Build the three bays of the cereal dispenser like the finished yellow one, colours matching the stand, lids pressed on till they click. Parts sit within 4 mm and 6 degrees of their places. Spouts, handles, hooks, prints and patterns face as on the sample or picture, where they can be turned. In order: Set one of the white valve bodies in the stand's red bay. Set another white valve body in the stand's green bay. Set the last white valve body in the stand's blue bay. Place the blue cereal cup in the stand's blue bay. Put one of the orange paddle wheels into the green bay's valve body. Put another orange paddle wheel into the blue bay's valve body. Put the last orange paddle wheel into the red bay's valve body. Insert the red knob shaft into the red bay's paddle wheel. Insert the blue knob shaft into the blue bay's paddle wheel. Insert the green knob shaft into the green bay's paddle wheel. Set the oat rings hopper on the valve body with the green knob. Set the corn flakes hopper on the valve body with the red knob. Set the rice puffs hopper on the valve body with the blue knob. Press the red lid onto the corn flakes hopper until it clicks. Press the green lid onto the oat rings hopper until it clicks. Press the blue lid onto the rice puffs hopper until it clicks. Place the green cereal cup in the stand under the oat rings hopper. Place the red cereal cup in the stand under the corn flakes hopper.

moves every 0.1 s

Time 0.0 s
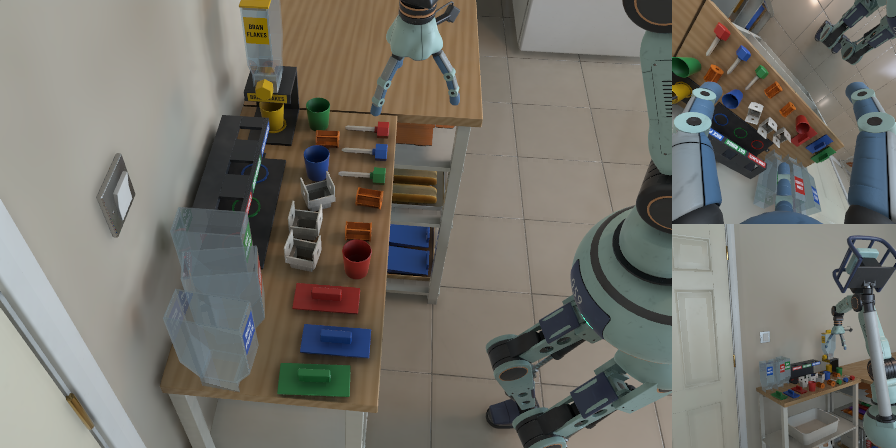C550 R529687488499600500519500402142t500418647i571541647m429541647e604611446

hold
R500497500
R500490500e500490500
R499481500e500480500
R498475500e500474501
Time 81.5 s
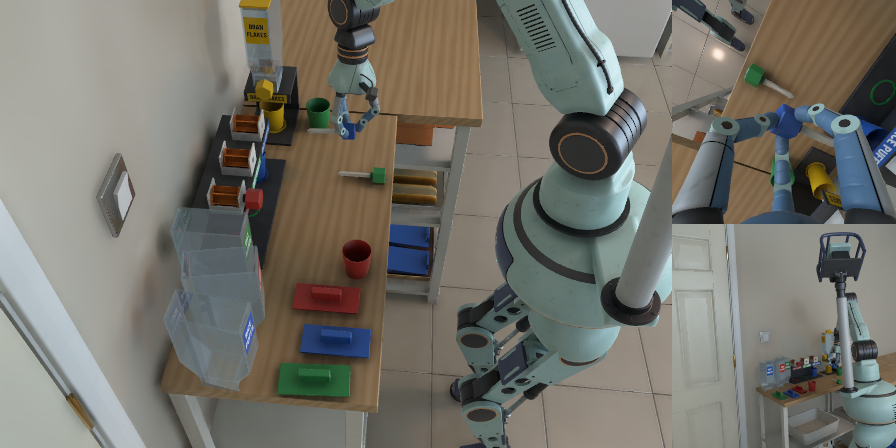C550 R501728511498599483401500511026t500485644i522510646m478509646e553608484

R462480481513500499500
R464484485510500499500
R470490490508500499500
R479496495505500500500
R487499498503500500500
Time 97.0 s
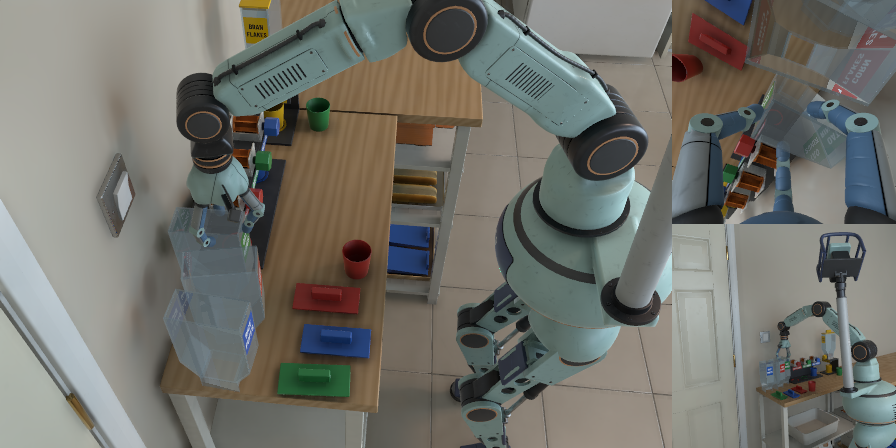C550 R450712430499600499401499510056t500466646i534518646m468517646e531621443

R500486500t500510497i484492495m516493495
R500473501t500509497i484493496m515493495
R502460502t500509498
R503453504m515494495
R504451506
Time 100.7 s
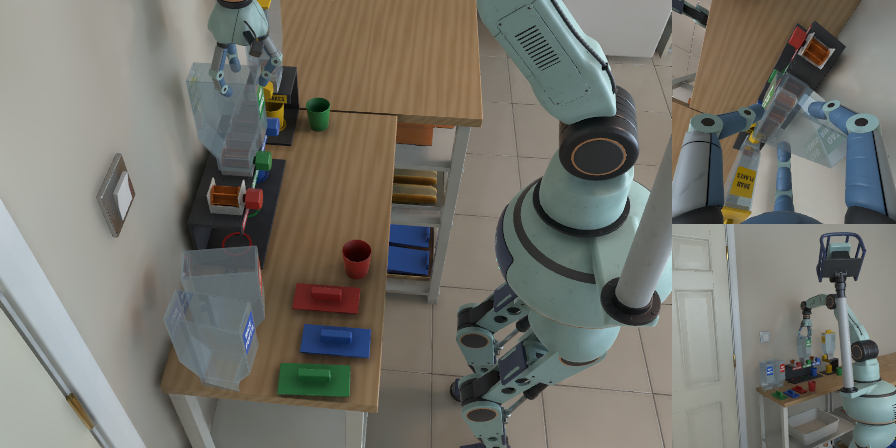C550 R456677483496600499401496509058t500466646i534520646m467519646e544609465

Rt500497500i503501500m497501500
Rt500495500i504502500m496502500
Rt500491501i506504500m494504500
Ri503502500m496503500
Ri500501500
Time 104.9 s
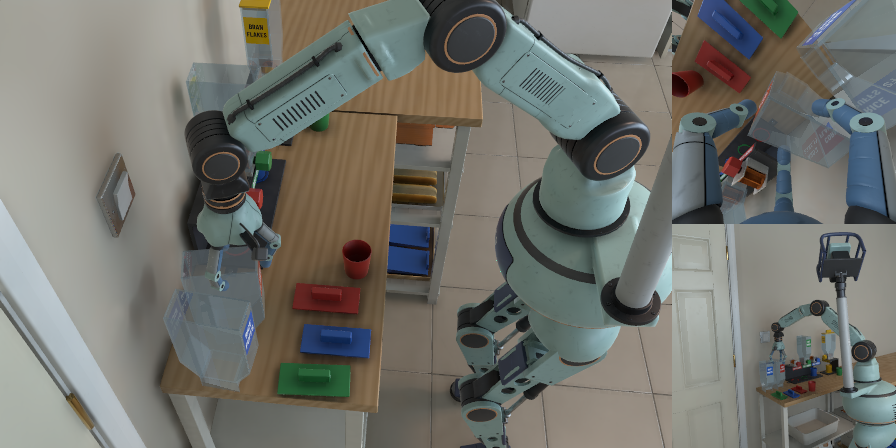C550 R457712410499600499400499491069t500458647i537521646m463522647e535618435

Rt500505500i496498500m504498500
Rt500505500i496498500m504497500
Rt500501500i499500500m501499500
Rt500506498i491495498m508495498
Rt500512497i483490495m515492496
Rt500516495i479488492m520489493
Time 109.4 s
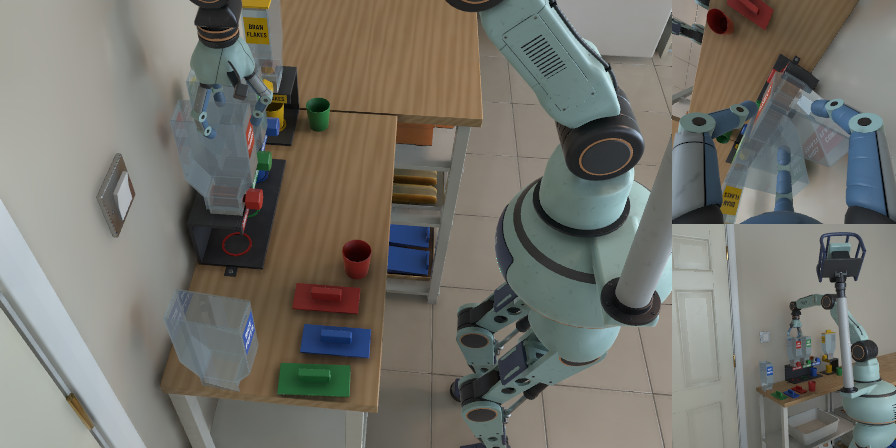C550 R453676458496600500401496510072t500457646i538522647m461523646e542609455

R500498500
R500491500
R500483500
R500482500
R500485500
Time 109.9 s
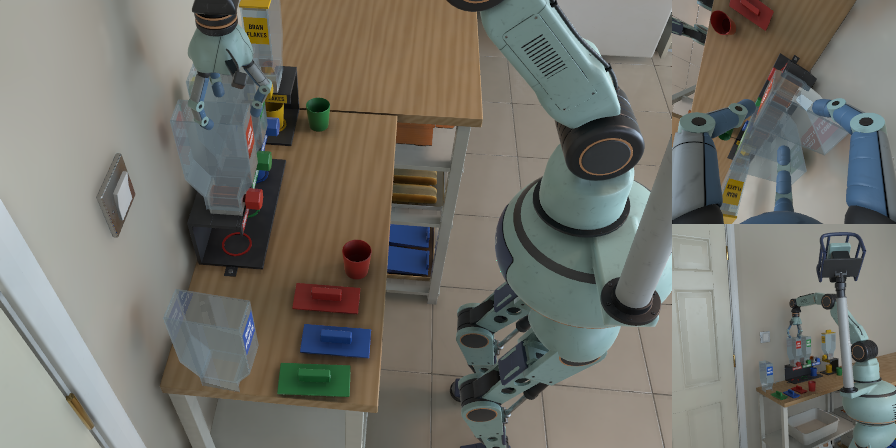C550 R453671458496600500401496510073t500456647i539522646m461522646e542609455

R500492500
hold
hold
R501494490t500496500i503502500m497502500
R501488478
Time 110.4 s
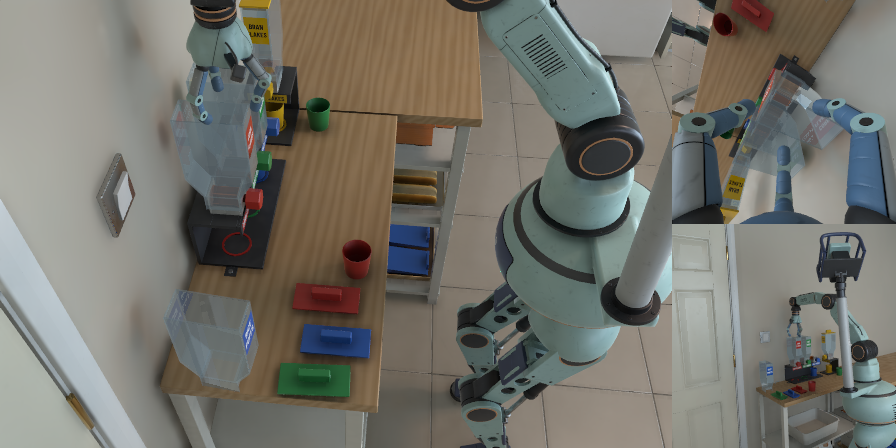C550 R453668457496600500401496510073t500456647i539522646m461522646e543609454

R502485469500501500500t500497500
R502488463
R501498456500501499500
R500511452500502499500
R500520451
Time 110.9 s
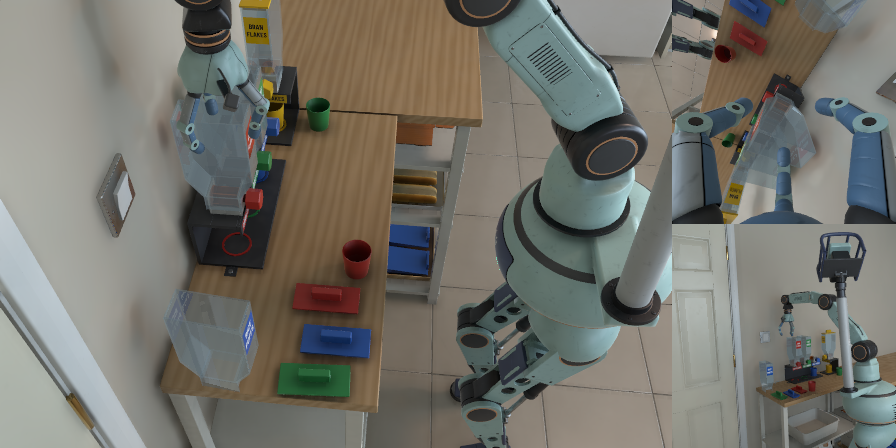C550 R454665434497600500401497513080t500452647i541524646m458524646e542610446

R500524453499502500500
R501527455499502499500
R500529456500502499500
R500530456
R500531457499501500500
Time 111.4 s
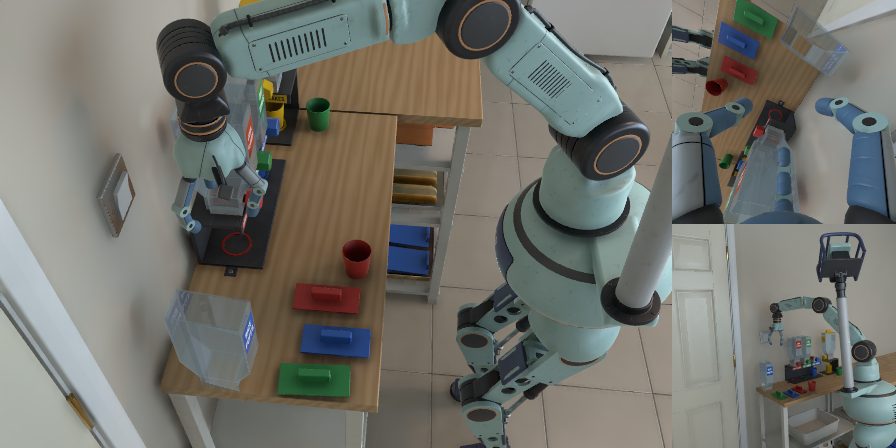C550 R454680409498600500401498516080t500452647i541524646m458524646e538615435

R501532458499502500500
R500532461499502499500
R500533464
R499531471499501500500
R500525482
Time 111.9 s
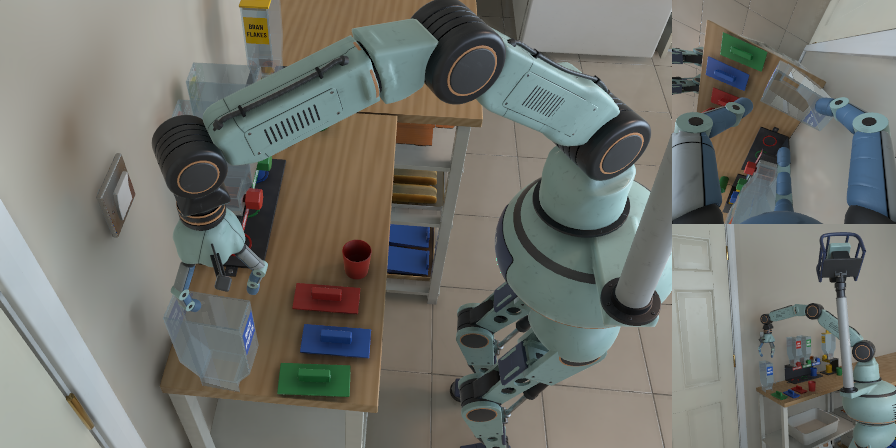C550 R454696390499600499402499518080t500452647i541524646m458524646e533624425

R500518491
R501510496500500500500
hold
hold
R500499501
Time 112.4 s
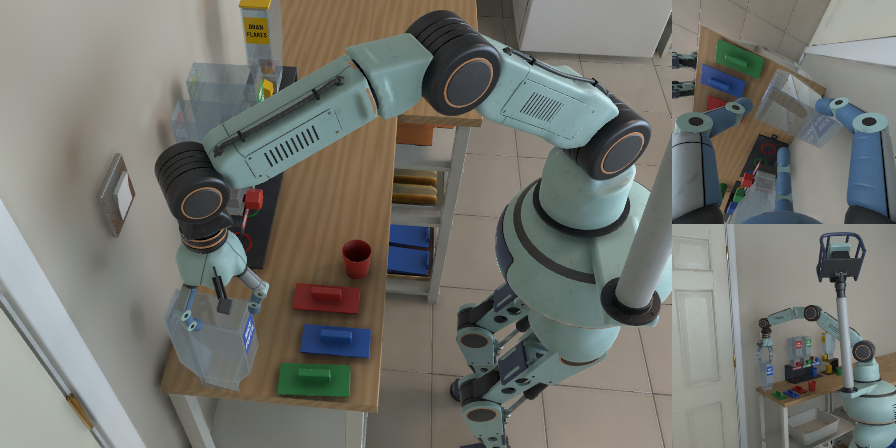C550 R454703386499600499402499519080t500452647i541524646m458524646e532626423

hold
hold
R500508500
R501516500
R500520500
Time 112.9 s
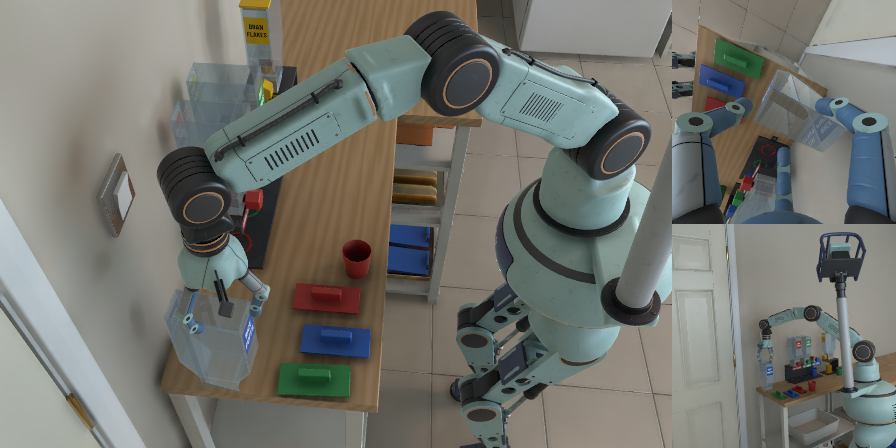C550 R455707386499600499402499519080t500452647i541524646m458524646e532627423

R500520501
R500517501
R500512500
R500506500
hold
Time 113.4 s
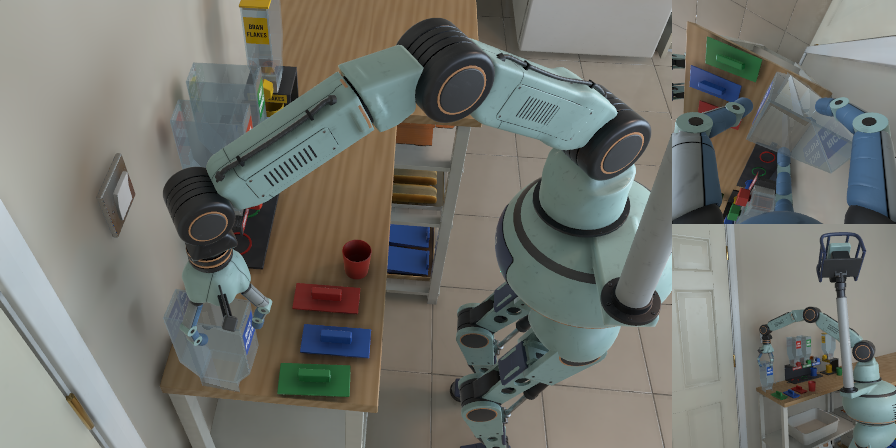C550 R454714386499600499402500519080t500452647i541524646m458524646e531629423

R500500500
hold
Rt500506500i495497500m505497500
Rt500512500i490494500m510494500
Rt500512500i490494500m510494500
Rt500503500i496498500m504498500
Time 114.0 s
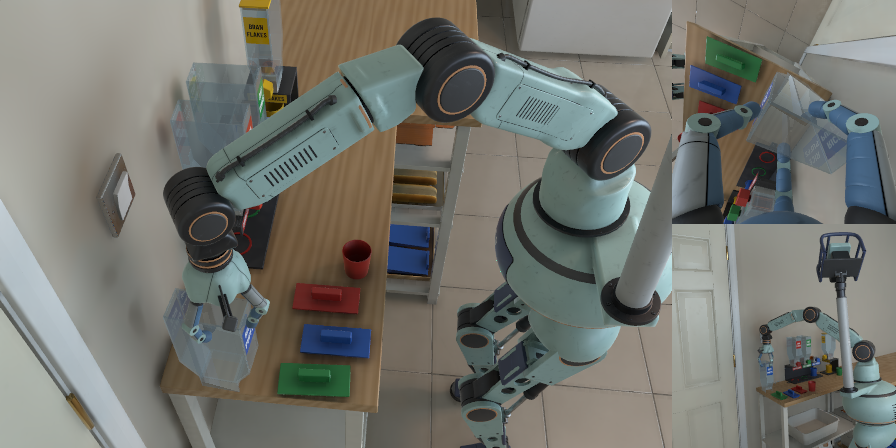C550 R455714386499600499402499519062t500462647i535520647m466520646e531629423

Rt500505498i492495498m507496498
Rt500510497i486492496m513493496
R500498500t500512496i484491495m516492495
R501489501m515492496
R502479503
R509472514t500509498i484492495
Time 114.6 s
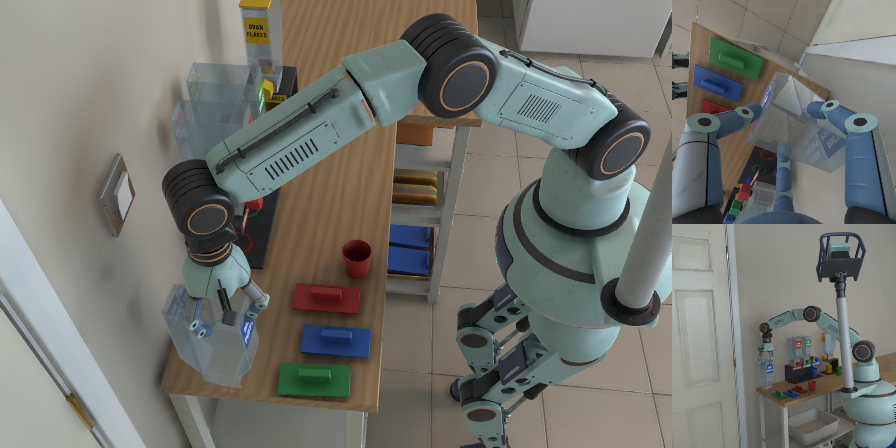C550 R455710387499600499402499519058t500464645i533519646m467518646e532627423

R516469525
R522470534
R525474539
R526477540500500500500
R526479541
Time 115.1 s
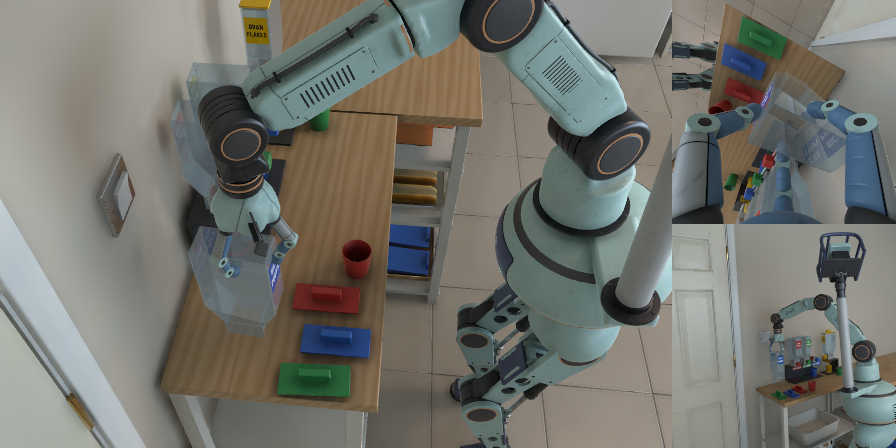C550 R467695405499600499402499519058t500464646i533518646m467518646e546609435

R526480543
R525481544
R523482545
R521483545501500500500i484493495m515494495
R520484546
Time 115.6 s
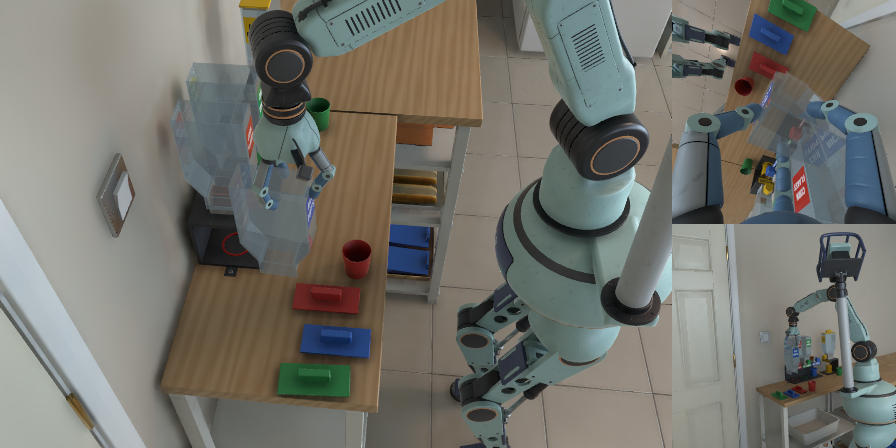C550 R480685429498600499402498519058t500464646i533518646m467518646e562597447

R519485548501499500500
R518486549
R517486549500499499500
R516487549500498499500
R514488549
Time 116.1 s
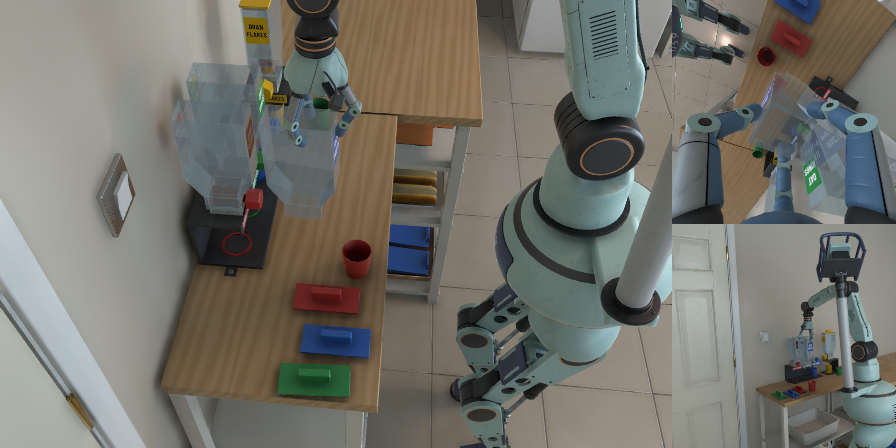C550 R490678456498600498401499516058t500464646i533519646m467518646e574592454

R512487551501499500500
R510487552501499500500
R505487552501498500500
R498486550
R489484549501499499500
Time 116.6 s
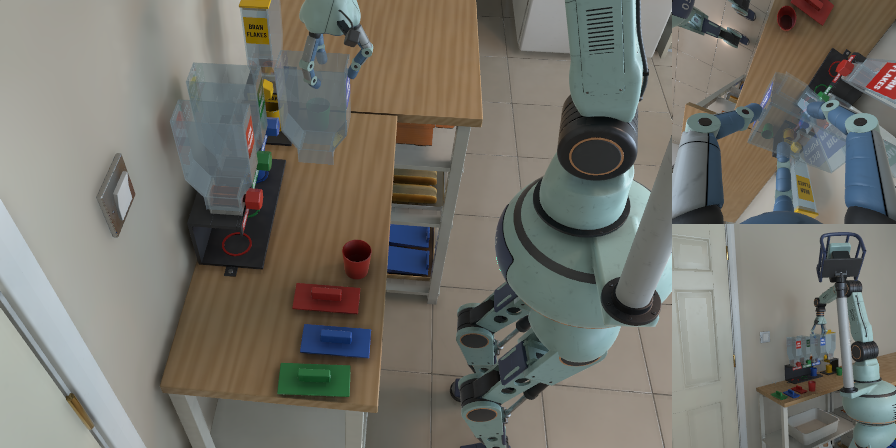C550 R494671481498600498401498514058t500464646i533519646m467518646e576592459

R479484545501498499500t500508498m516494496
R468485538
R459486528501499500500
R454488521501499500500
R451492517
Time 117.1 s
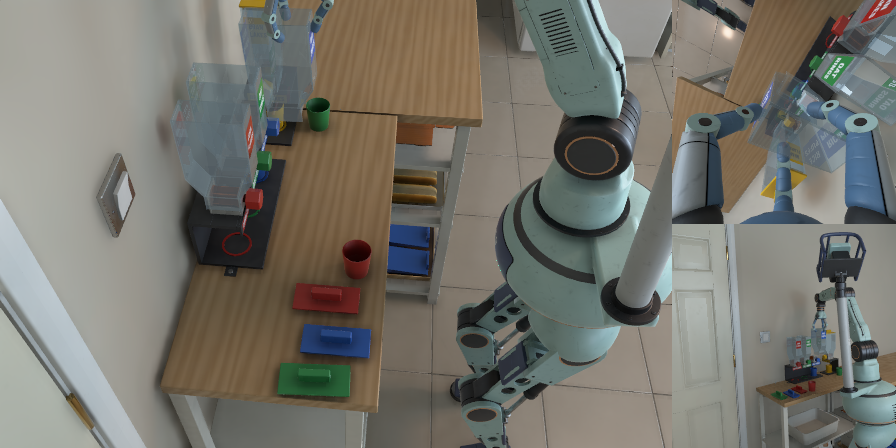C550 R475662503500600499401500511058t500464646i533519646m467518646e555602470

R454500514501499501500i483494495m516495495
R461508511
R473512507500499501500
R486512503
R495507501
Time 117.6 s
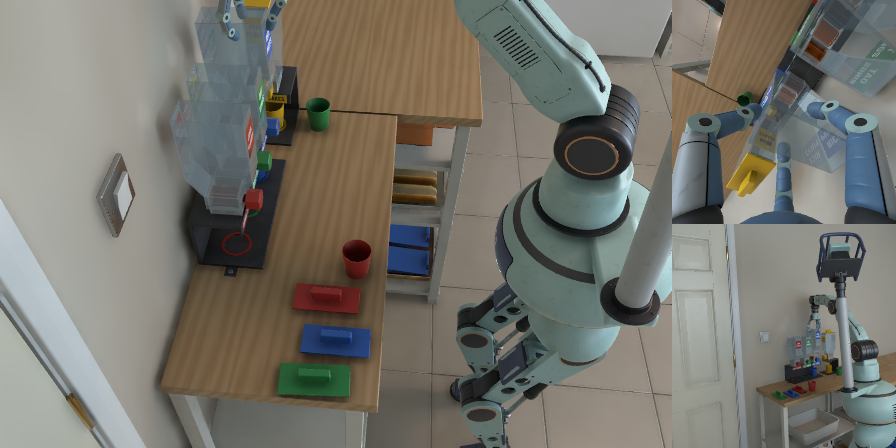C550 R458667508500600499400500509058t500464646i533519646m467519646e537618477

hold
hold
R501506499501500503500
R503513497502500504500
R503517497501500503500
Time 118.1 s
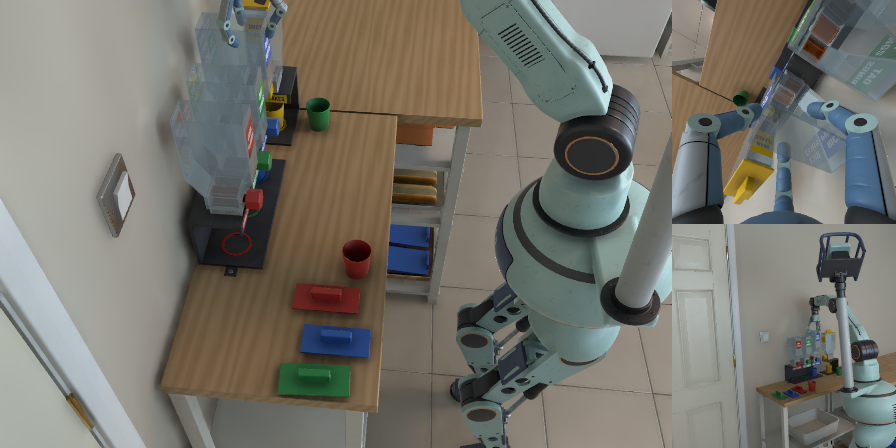C550 R458670508497600501401497509058t500464646i533519646m467519646e540615475

R501518499
R500517501
R500514501
R500507500
hold
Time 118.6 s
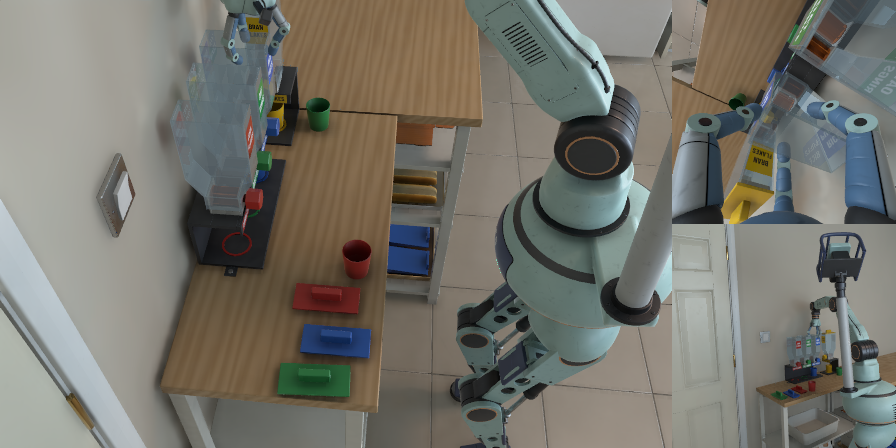C550 R458678508496600501401496510058t500464646i533519646m467519646e541614475

hold
R500500500t500504499i491497498m509497498
Rt500501500i499500500m501500500
Rt500498500i502501500m498501500
Rt500496500i503502500m497502500
Rt500489500i508504500m492505500
Ri508505500m492505500
Ri505503500m495503500
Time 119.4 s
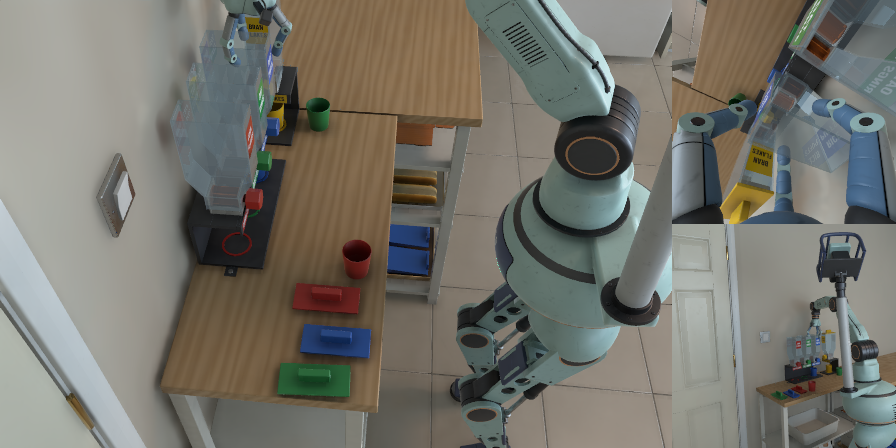C550 R458678508496600501401496510072t500457646i539522646m462522646e541614475

Rt500497501
R500494500
R500484500
R500479500
R500480500
